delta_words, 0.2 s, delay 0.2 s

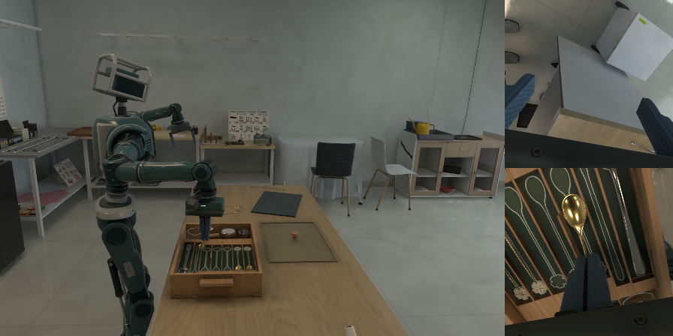R -134 491 1033, -1 100 0, -100 -1 6, 1. L -388 412 2103, 25 97 -2, 91 -23 34, 110. Base. Camera 1577, 1 25 97, 100 -2 0

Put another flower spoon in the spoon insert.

R up 1 near 31 ccw 7 close 1 L right 0
